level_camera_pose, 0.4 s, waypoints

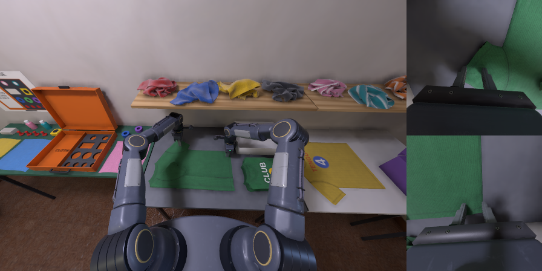R 159 758 524, 0 100 0, 4 0 100, 36. L -164 758 617, 0 100 0, -4 0 -100, 35. Base. Head 0 48. Camera 773, 0 74 67, 100 0 0
R540690381500600500504500600036 L459690404500600500496500400035 B500500500 E500500

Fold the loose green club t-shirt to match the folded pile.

R540690381500600500504500600026 L459690404500600500496500400027 E501500
